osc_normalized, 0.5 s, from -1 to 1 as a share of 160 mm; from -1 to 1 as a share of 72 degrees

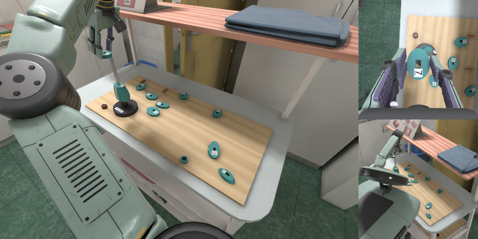R 745 412 327, 14 40 -91, 94 -33 0, 40. Base. Head 13 44. Camera 236 19 537, 71 16 -69, 22 -97 0

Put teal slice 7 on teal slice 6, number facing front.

[0.051, 0.109, 0.020, 0.017, -0.006, -0.034, 0.42, 0.000, 0.000, 0.000, 0.000, 0.000]
